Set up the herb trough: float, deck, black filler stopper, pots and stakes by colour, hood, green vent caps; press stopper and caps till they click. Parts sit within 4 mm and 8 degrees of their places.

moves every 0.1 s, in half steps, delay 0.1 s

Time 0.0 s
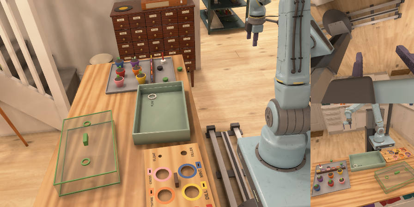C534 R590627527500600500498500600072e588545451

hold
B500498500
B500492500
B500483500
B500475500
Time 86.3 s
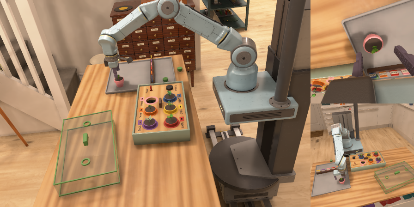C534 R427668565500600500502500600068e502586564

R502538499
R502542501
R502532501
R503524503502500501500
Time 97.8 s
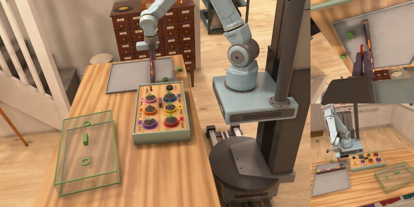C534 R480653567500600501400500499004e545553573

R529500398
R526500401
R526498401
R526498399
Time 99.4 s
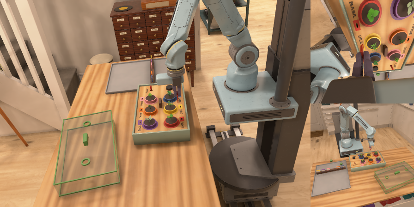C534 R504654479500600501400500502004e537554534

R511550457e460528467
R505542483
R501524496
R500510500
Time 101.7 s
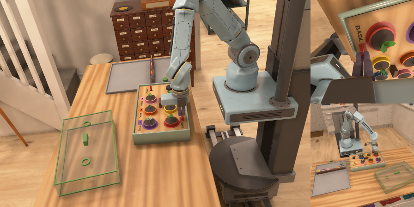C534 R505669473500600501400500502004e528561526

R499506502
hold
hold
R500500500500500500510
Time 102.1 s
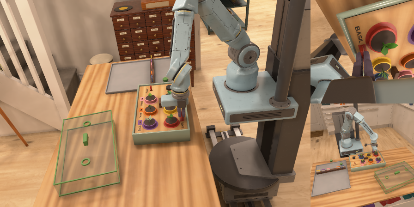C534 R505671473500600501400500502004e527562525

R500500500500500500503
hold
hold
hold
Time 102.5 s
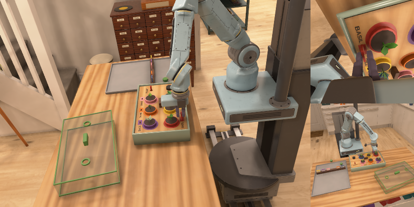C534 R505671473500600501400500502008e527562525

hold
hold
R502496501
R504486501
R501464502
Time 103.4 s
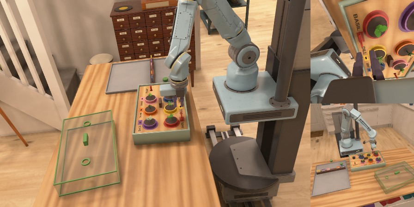C534 R503660483500600501400500502016e534555535

R476500606
R476504608
R476506608500498500500
R476506608
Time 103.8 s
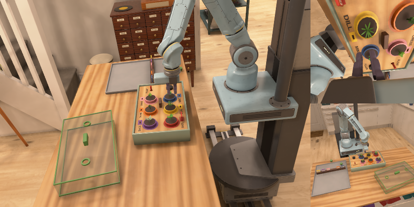C534 R498661506500600501400500501016e538552547

R475506609
R476506606
R476506608
R475506609500498500500
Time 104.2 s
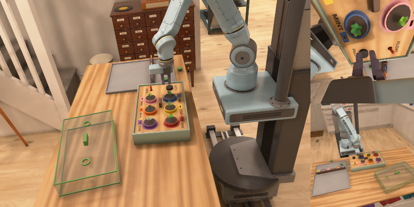C534 R492662530500600501400500501016e541552558

R475506609
R476506608e503510557
R476506606
R476506608
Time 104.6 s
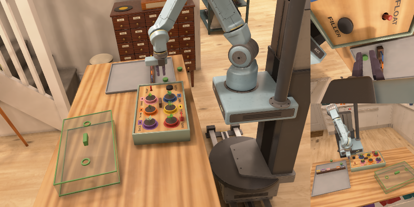C534 R487663554500600500400500500016e542554570

R475506609
R476506608501498502500
R476506606
R476504606
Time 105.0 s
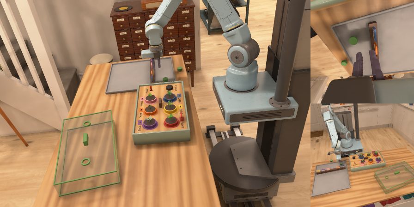C534 R482664575499600501400499499016e542557579

R475506609
R478506606
R478506606500498500500
R476506608
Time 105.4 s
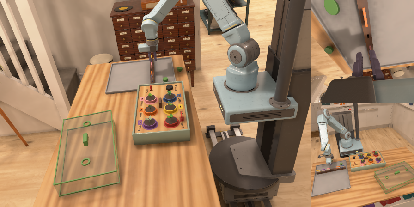C534 R477665599499600501400499499016e541563591

R476508599
R484520574
R492528541
R495520517
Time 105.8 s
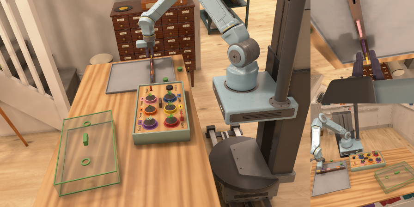C534 R473669618500600500400500498016e538572602

hold
hold
hold
hold
R502516494
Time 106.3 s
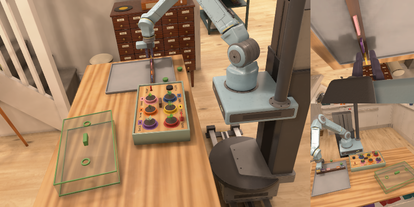C534 R473670619499600501400499498016e538573603

R503530489499500498500
R500530492
R497522497
R498512499
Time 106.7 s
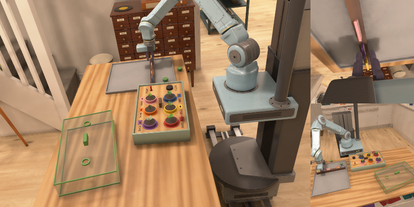C534 R473675617501600500400501498016e536575603

hold
hold
R500500500500500500484
hold
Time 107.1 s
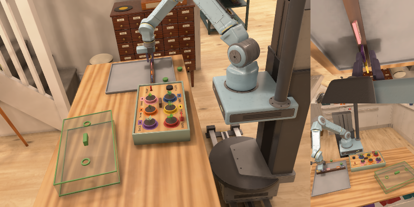C534 R473677617501600500400501498016e535576604

hold
hold
hold
hold
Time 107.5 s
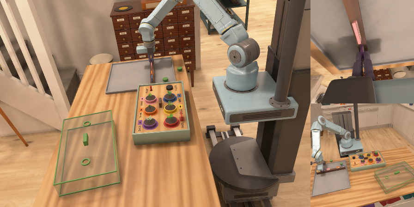C534 R473677617501600500400501498004e535576604

hold
hold
R500472500
R499440498
R500416487e528464477
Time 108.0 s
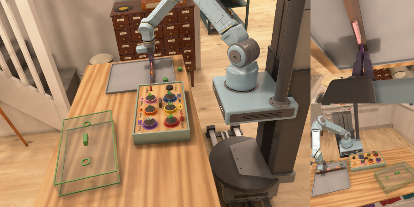C534 R473672617500600500400500498004e537573602

R497412474e528458469
R497430443e517460457
R492460410e504466451
R492484397e494474452
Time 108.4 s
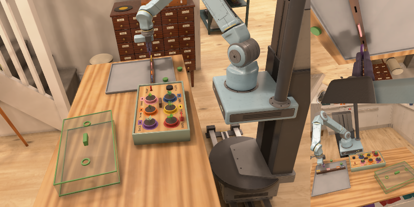C534 R472657610500600500400500498004e541566596

R492492395500502500500e491480453
R491496391
R491496391
R491496391
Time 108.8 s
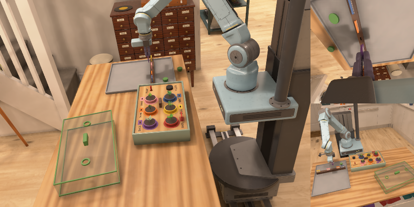C534 R470654584500600500400500499004e539560583

R491498393
R491498391
R491496391500502500500
R493496391
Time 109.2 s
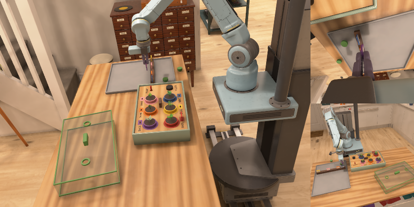C534 R468654563500600500400500499004e536559575

R493496393
R492496395
R491496391
R491498391e469512459
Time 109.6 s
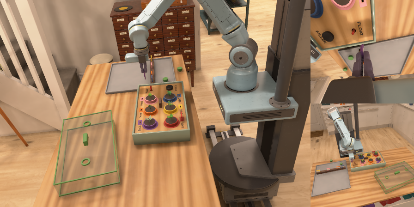C534 R467653539500600501400500500004e531559564

R493498393498502499500
R490496395
R491496391
R491498393
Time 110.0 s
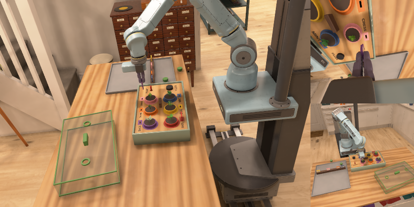C534 R465652512500600500400500501004e522562551

R491498391
R493498393500502500500
R493502398
R493522406
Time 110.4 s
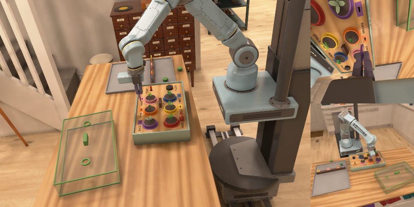C534 R463651491500600500400500502004e518567540

R493546420
R496552451500500500500
R499544483
R501526498
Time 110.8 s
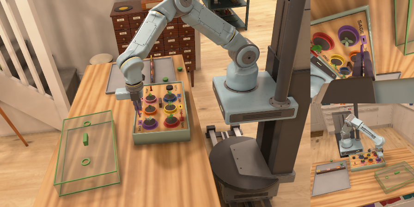C534 R462660474501600500400501502004e511575529

R501512498
R500504500
hold
hold
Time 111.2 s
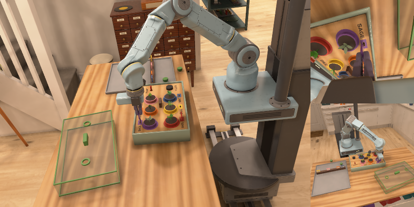C534 R462663473500600500400500502004e510576528

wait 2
R500502500
R498506501
R496510501502500501500
R496510501
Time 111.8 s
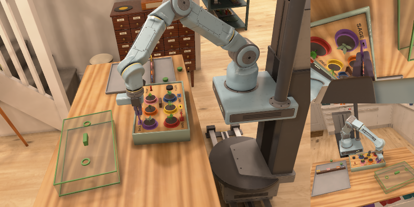C534 R461664474500600500400500502004e510577528

R500510500
R500512500
R500512500
R500512500e493508504
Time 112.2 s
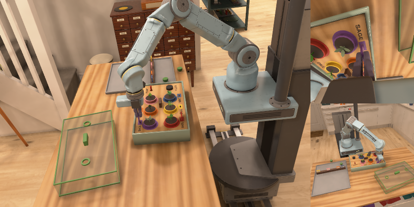C534 R461667474500600501400500502004e509578527

R500512500
R500512500
R500510500
R500510500
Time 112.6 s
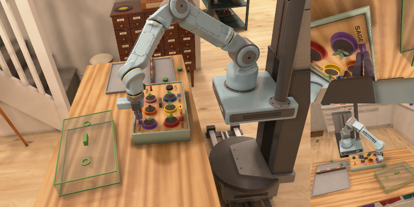C534 R461669474500600501400500502004e507579528

R500508500
hold
hold
R500500500500500500510
R500500500500500500503
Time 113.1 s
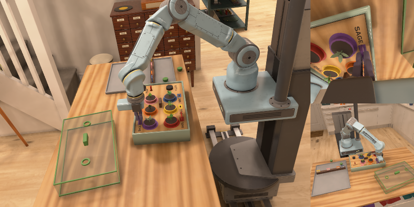C534 R461670474500600501400500502004e507580527

hold
hold
hold
hold
R502496501
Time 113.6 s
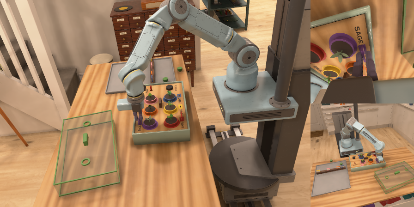C534 R461671474500600501400500502008e507580527

R504488499
R504466501
R502446509500500500508
R502450542
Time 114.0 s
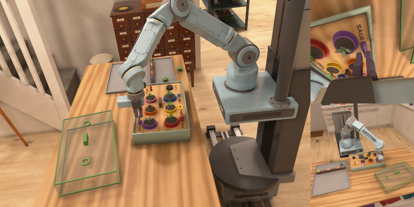C534 R462665474500600501400500502008e508578528

R503470578
R505488600
R508500603
R507506607
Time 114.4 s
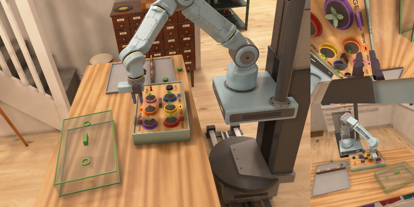C534 R463660494500600501400500502016e515569542

R507506607500498500500
R507508609
R507508607e522488565
R507506607500500500500
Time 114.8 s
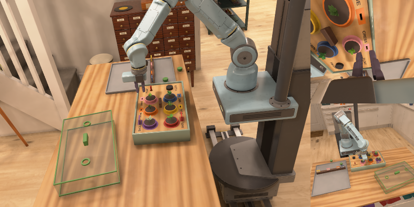C534 R465661518500600501400500501016e520565555

R507506607
R507508607
R507508607
R509508609500498500500
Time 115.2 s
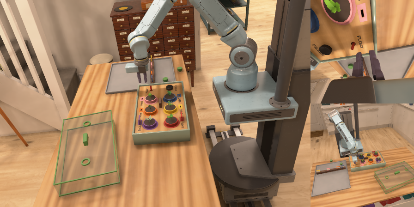C534 R466663542500600501400500501016e526563568

R507506607
R507508607
R506508604
R507508609
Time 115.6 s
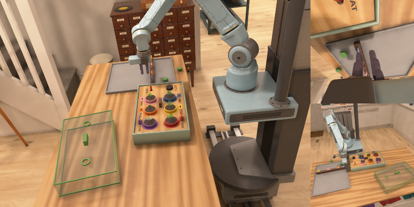C534 R468664562500600500400500500016e529563576

R507506609
R508506605
R507508607500498500500
R507508607
